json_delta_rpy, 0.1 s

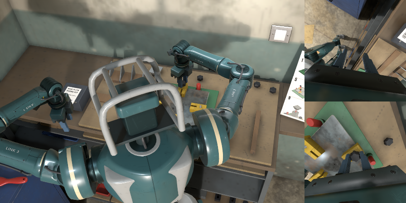R 546 -260 106, 0 0 -100, 59 -81 0, 29. L 365 265 221, 0 0 -100, 96 -27 0, 48. Base. Camera -535 24 1280, 65 -8 -76, -22 -97 -9

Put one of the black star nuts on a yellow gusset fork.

{"right": {"rotation": {"roll": 0.0, "pitch": 0.0, "yaw": -11.9}, "grip": 0.00}}
